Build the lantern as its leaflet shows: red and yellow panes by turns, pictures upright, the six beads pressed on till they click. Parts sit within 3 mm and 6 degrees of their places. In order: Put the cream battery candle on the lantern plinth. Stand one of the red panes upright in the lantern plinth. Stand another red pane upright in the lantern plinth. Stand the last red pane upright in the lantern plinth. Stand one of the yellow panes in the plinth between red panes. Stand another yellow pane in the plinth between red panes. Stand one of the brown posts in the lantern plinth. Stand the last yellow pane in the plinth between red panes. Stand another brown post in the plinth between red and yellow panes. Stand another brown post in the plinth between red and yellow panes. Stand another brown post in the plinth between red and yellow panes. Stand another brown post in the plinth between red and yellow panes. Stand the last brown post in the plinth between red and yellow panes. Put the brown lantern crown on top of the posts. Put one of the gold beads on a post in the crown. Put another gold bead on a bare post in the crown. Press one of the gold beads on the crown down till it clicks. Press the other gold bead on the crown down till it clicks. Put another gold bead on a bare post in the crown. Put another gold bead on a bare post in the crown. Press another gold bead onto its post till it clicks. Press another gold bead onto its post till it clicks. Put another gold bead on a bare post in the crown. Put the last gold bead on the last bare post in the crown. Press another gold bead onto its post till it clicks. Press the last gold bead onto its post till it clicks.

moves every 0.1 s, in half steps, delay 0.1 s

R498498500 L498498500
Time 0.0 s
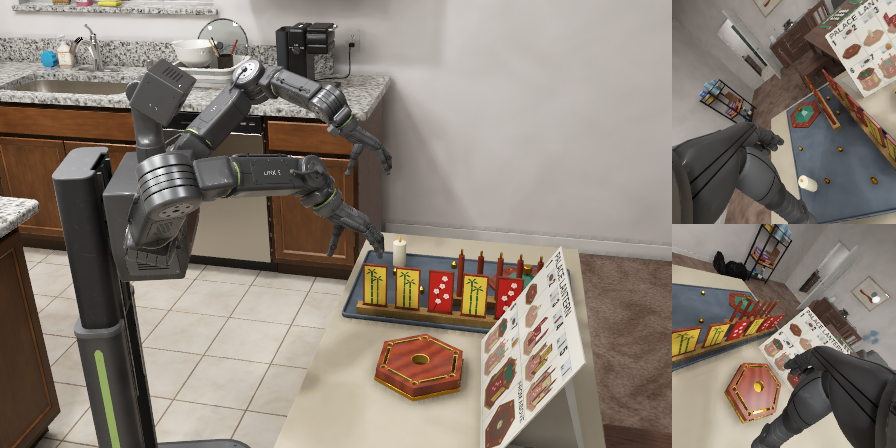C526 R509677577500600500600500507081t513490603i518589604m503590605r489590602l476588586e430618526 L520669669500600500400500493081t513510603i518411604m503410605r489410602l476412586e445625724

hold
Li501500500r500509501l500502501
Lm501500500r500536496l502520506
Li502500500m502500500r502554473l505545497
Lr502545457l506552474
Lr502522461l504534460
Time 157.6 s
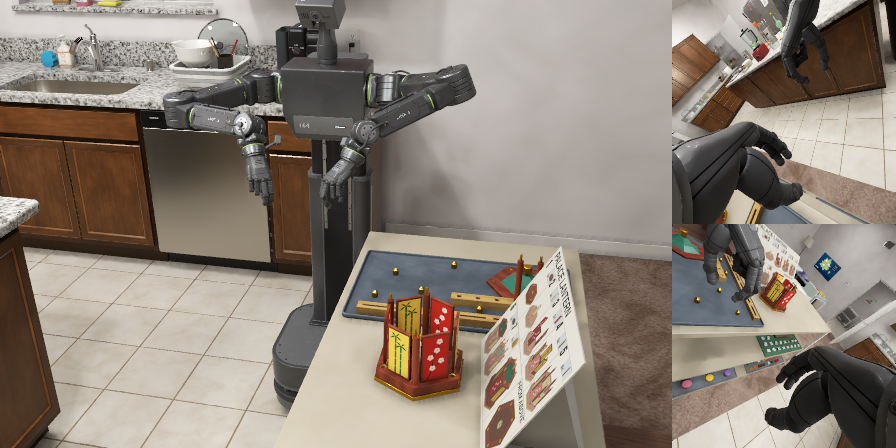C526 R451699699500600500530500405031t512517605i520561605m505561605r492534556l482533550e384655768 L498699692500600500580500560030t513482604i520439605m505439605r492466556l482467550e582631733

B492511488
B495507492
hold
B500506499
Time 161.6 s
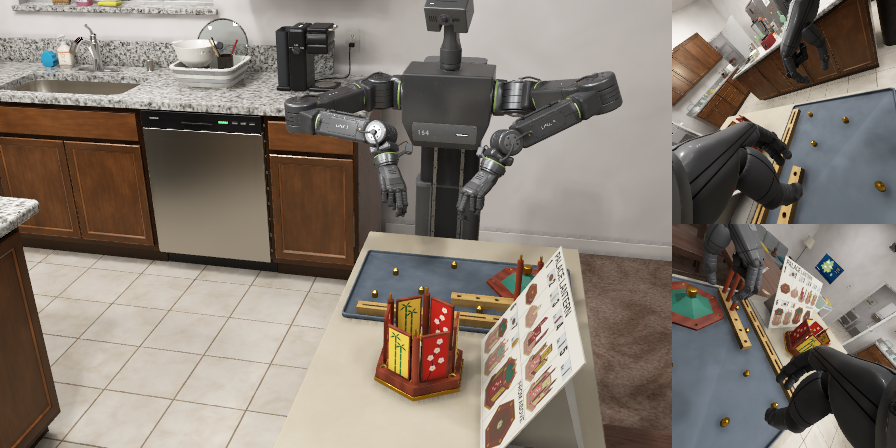C526 R540699676500600500527500404031t512517605i520561605m505561605r492534556l482533550e475655748 L586699666500600500582500558030t513482604i520439605m505439605r492466556l482467550e671631706

B500511500
B501511500
B501511500
B500510500
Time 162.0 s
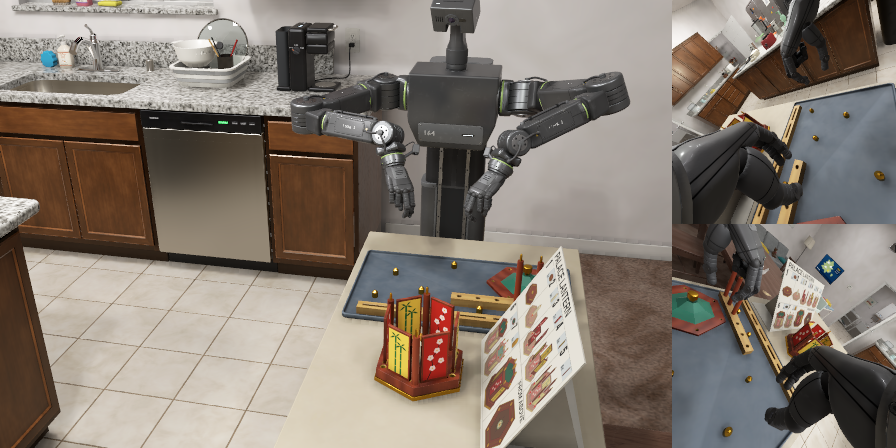C526 R544699675500600500527500404031t512517605i520561605m505561605r492534556l482533550e480655747 L591699665500600500582500558030t513482604i520439605m505439605r492466556l482467550e676631704

B500509500
B500509500
B500509500
B500508500
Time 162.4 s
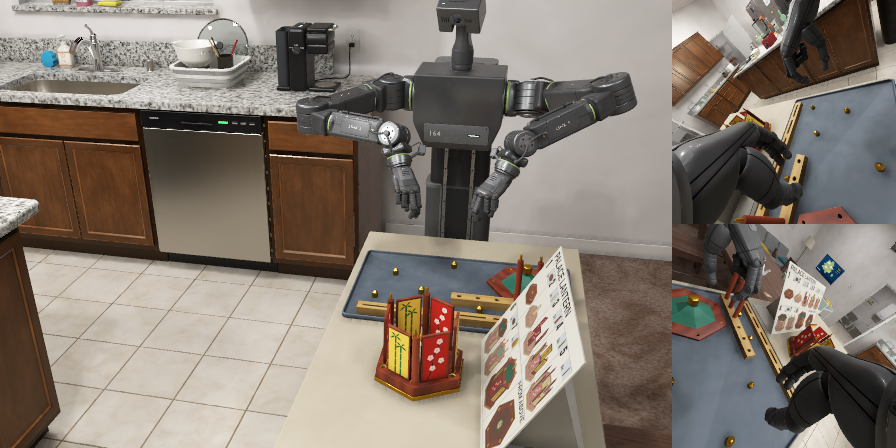C526 R548699673500600500527500404031t512517605i520561605m505561605r492534556l482533550e484655746 L595699664500600500582500558030t513482604i520439605m505439605r492466556l482467550e681631703

B501507500
B501507500
B500506500
B500505500
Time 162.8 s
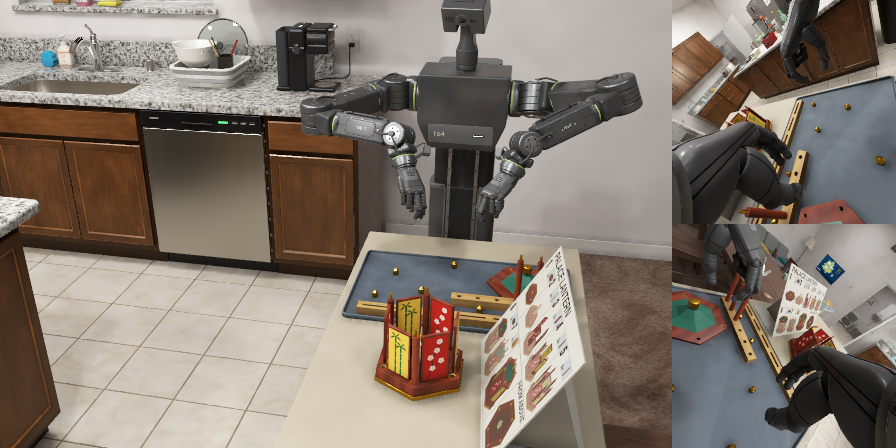C526 R551699672500600500527500404031t512517605i520561605m505561605r492534556l482533550e487655745 L598699663500600500582500558030t513482604i520439605m505439605r492466556l482467550e684631702

B500504500
R499498503 B500503500
B500502500
hold
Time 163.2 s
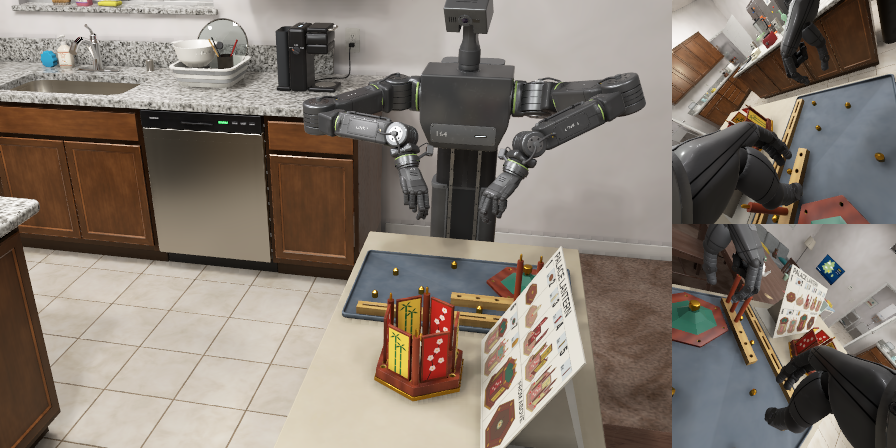C526 R552699672500600500527500404031t512517605i520561605m505561605r492534556l482533550e488655744 L599699663500600500582500558030t513482604i520439605m505439605r492466556l482467550e685631702

hold
hold
hold
hold
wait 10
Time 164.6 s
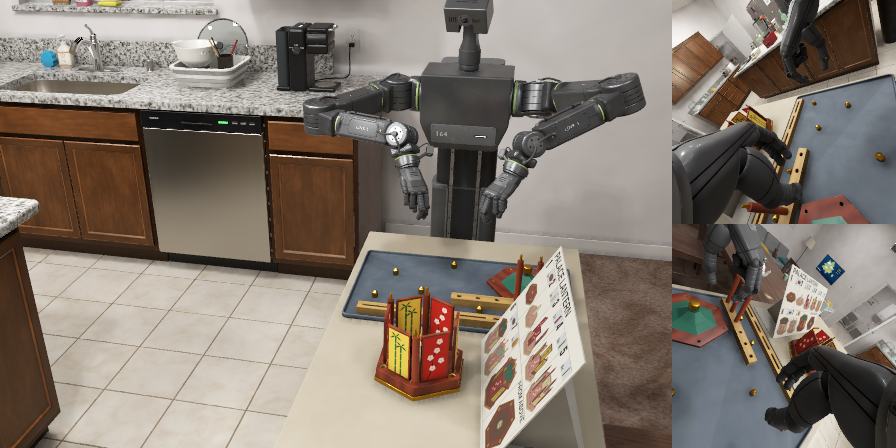C526 R552699672500600500527500404031t512517605i520561605m505561605r492534556l482533550e489655744 L599699663500600500582500558030t513482604i520439605m505439605r492466556l482467550e685631702

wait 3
R516498491498498501500 L513498488500496500500
R535498479496496501500 L529498471500490500500
R562498460494494502500 L554496446500484500500
R586498446493492503500 L573496425500478500500
R601498435491492504500 L585496412500474500500e524510512
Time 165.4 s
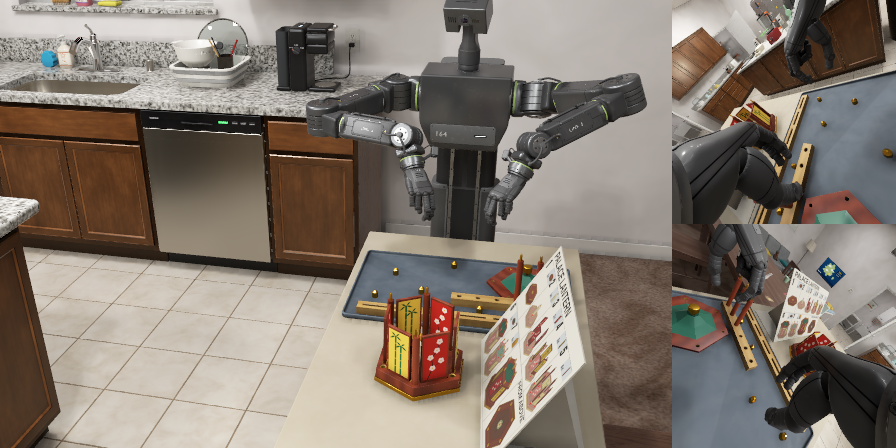C526 R559699667499600498529499404031t512517605i520561605m505561605r492534556l482533550e495656737 L604699657500600500578500563030t513482604i520439605m505439605r492466556l482467550e688633703

R609496432488490503500 L590494408500472500500
R610496430486490503500e600500434 L592494407498472501500
R608496431486490503500e605500440 L592494407497472499500
R608496431486490503500e610498447 L586502409497472499500
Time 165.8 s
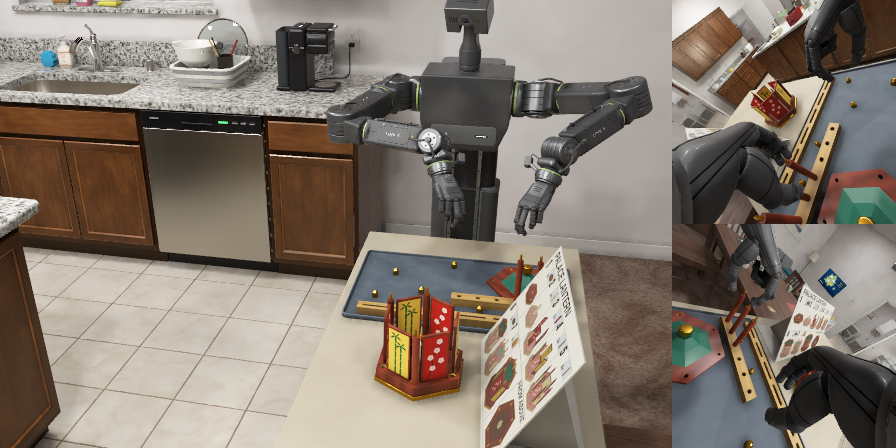C526 R575699656498600494534495406031t512517605i520561605m505561605r492534556l482533550e507656728 L618698642499600501568500573030t513482604i520439605m505439605r492466556l482467550e691635704

R608496431486490503500 L578510417499474498500
R610496430486490503500 L554524442499480498500
R608496431486490503500 L530534468
R603504435488490503500 L511528489
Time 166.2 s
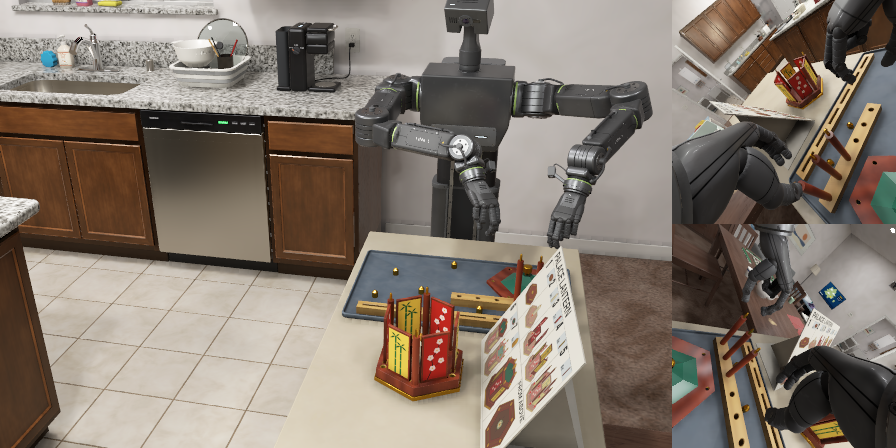C526 R595698642495599486540489409031t512517605i520561605m505561605r492534556l482533550e533656718 L633701627500600501556500583030t513482604i520439605m505439605r492466556l482467550e691639703

R593512441487490501500
R566526460
R535534479
R510528494
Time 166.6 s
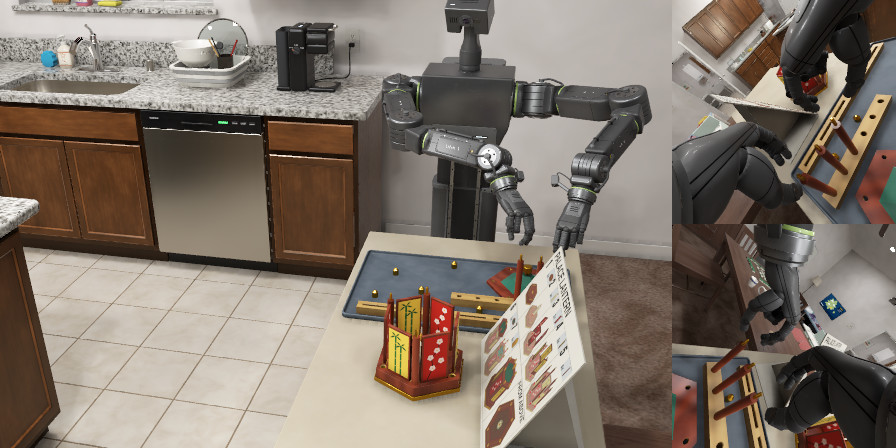C526 R609701633495598482545486412031t512517605i520561605m505561605r492534556l482533550e549658717 L634704626500600500555500583030t513482604i520439605m505439605r492466556l482467550e690640703

hold
R499504503498500501500
hold
hold
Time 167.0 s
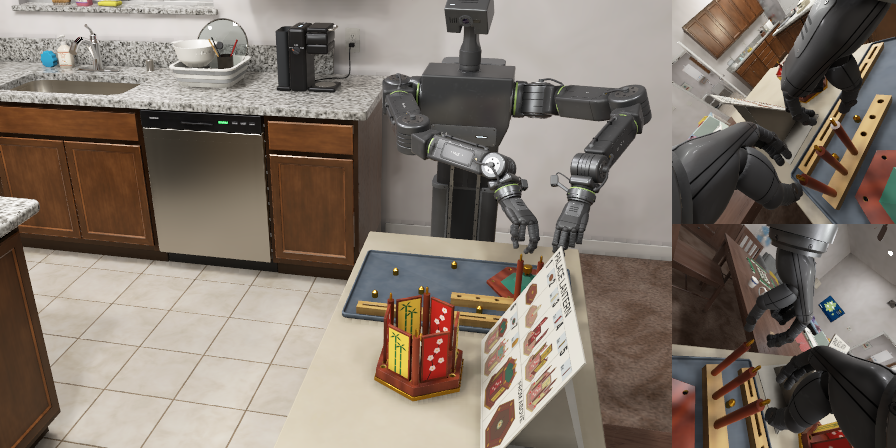C526 R611704631495598480545484412031t512517605i520561605m505561605r492534556l482533550e552661717 L633704626500600500555500583030t513482604i520439605m505439605r492466556l482467550e690640703

hold
R497510503 L500510504
R495522504497500499500 L499524503
R495534504 L499536503
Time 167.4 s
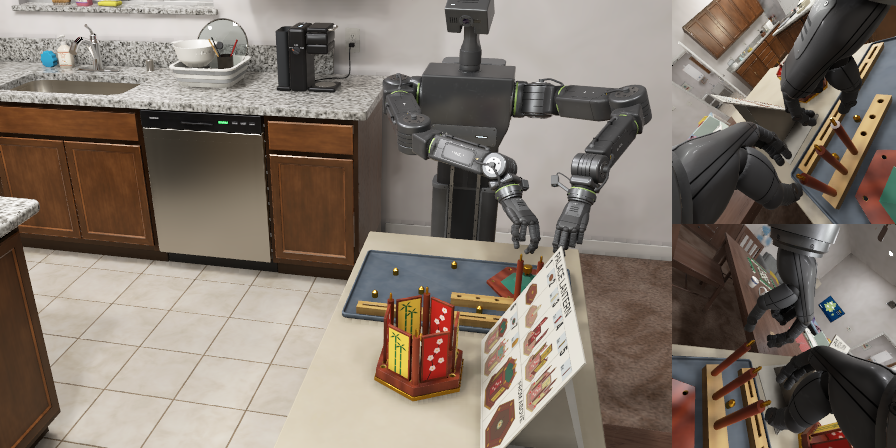C526 R611705631495598480545484412031t512517605i520561605m505561605r492534556l482533550e553661717 L634704626500600500555500583030t513482604i520439605m505439605r492466556l482467550e690640703

R497540503e508516503 L499540503498500501500
R498538505 L497540503
R500532504 L498534505
R498520505 L500520504e499520496
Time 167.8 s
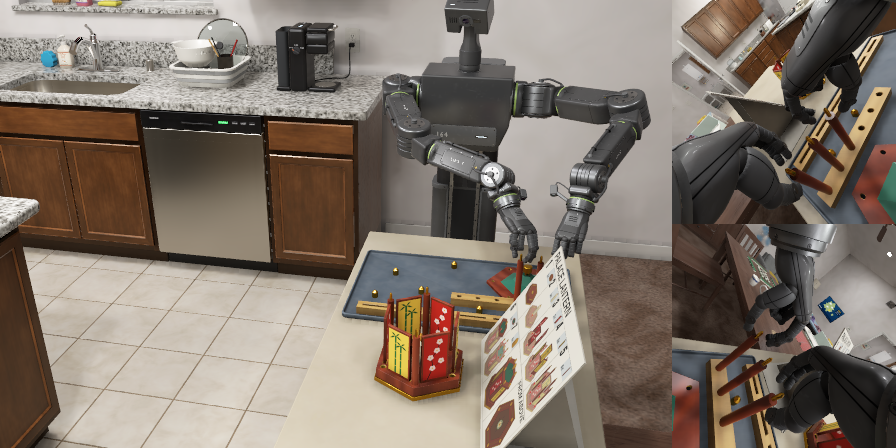C526 R611711631495598479545483412031t512517605i520561605m505561605r492534556l482533550e553663717 L634711626500600500555500583030t513482604i520439605m505439605r492466556l482467550e690643702

L500508504
L499500503
hold
hold
